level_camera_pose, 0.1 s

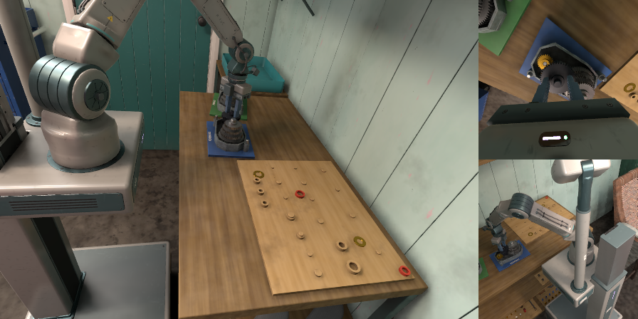R 39 450 906, 0 100 1, 73 1 -68, 35. Base. Camera 1341, 9 59 80, 99 -15 0
R510612477500600501573501432035 B500500500

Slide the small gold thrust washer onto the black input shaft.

R510611476500600501573501431041
